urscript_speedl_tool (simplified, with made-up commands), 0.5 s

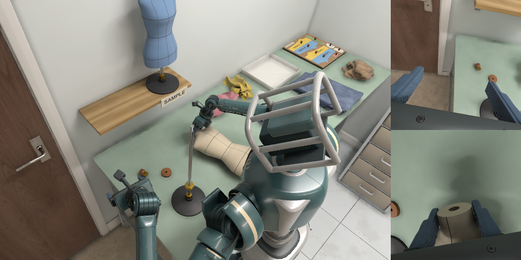R 41 1131 1018, -37 91 -16, 50 35 79, 51. L -197 838 506, -43 65 62, 82 0 58, 100. Base. Camera 1201, 3 74 68, 100 -4 0

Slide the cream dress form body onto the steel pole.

right: speedl(in_tool([-0.016, -0.166, -0.148, 0.18, 0.45, -0.56]), a=5)
right: rq_move(158)
left: speedl(in_tool([0.000, 0.000, 0.000, 0.00, 0.00, 0.00]), a=5)
left: rq_move(22)
set_base([0.000, 0.000, 0.000])
